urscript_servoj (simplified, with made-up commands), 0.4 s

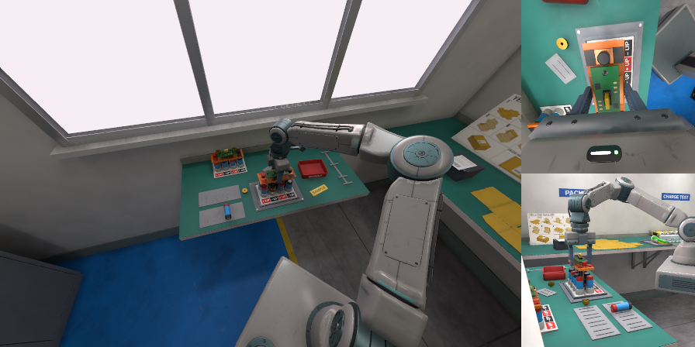R joints -1 60 75 95 -60 74 -48, 433 389 117, -1 1 -100, -69 -73 0, 58. Torso joints 486. Base. Head 32 50. Camera -11 192 693, 55 34 -76, 53 -85 0
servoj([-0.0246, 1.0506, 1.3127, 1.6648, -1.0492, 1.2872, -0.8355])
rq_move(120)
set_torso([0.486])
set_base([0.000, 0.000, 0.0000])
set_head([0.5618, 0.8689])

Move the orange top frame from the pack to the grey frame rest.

servoj([-0.0213, 1.0349, 1.3249, 1.6565, -1.0319, 1.3030, -0.8441])
rq_move(134)
set_base([0.000, 0.000, -0.0002])
